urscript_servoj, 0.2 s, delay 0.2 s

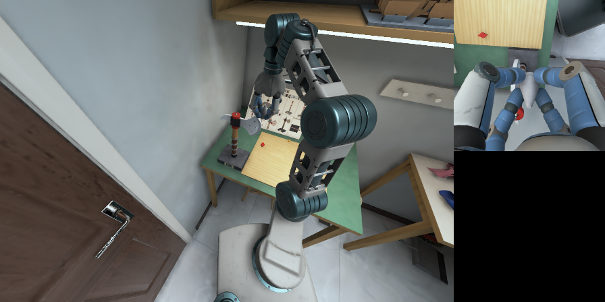R joints 23 -38 2 76 -2 102 -96, 521 15 409, 0 -1 -100, -38 92 -1, 23, tips 0 -21 158, 21 0 157, 0 22 158, -21 0 157. Torso joints 585. Base. Camera 17 163 773, 64 0 -77, 0 -100 0
servoj([0.4069, -0.6592, 0.0426, 1.3230, -0.0357, 1.7803, -1.6761])
rq_move(218)
set_thumb([0.000, -0.021, 0.158])
set_index([0.021, 0.000, 0.157])
set_middle([0.000, 0.022, 0.158])
set_ring([-0.021, 0.000, 0.157])
set_torso([0.585])
set_base([0.000, 0.000, 0.0000])

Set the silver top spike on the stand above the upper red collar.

servoj([0.2055, -0.5649, 0.3441, 0.9576, -0.0080, 1.8385, -1.7637])
rq_move(242)
set_thumb([0.000, -0.012, 0.154])
set_index([0.009, 0.000, 0.151])
set_middle([0.000, 0.008, 0.152])
set_ring([-0.010, 0.000, 0.152])
set_base([0.000, 0.000, -0.0001])
